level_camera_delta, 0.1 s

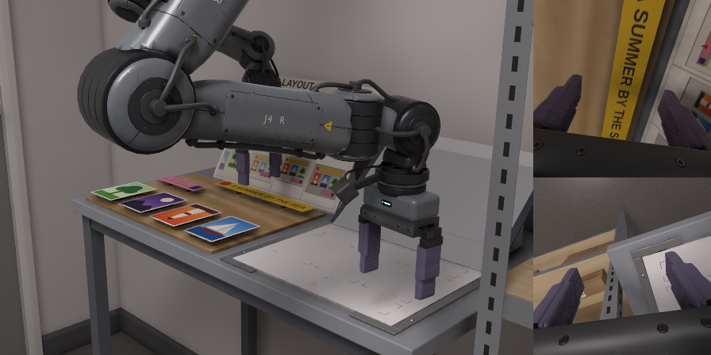R 177 375 848, 0 100 0, -57 0 82, 94. L -16 410 1488, -1 100 0, 72 1 69, 88. Base. Camera 478, 0 27 96, 100 0 0

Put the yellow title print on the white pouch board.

R500500500 L505520501500501499497 B500500500
